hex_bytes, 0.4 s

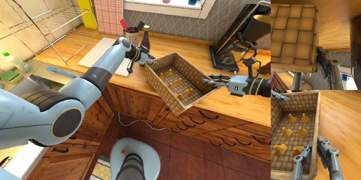R 355 357 293, -49 57 66, 83 6 56, 5. L 114 356 424, 75 58 31, -41 5 91, 5. Camera 464, 0 84 54, 100 0 0

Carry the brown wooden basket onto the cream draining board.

99456C8BC9C37EA6EFFF099A7A43F26697D26E2FF6
